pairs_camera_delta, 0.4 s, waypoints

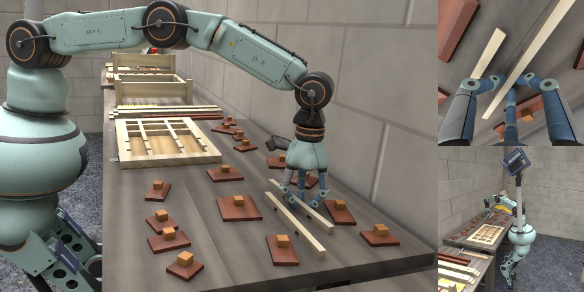R 185 126 824, -4 95 31, 92 -8 38, 21, tips 0 -20 146, 15 9 145, -15 9 145. Base. Camera 388, 4 -95 -32

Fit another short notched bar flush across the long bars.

position x=+0 y=-2 z=-1 rotation rx=+0.5 ry=+0.4 rz=+0.5 grip=-21 thumb thumb_x=+0 thumb_y=+24 thumb_z=-13 index index_x=-24 index_y=-15 index_z=-17 middle middle_x=+26 middle_y=-15 middle_z=-17 | base forward=+0 left=+0 turn_left=+0.0
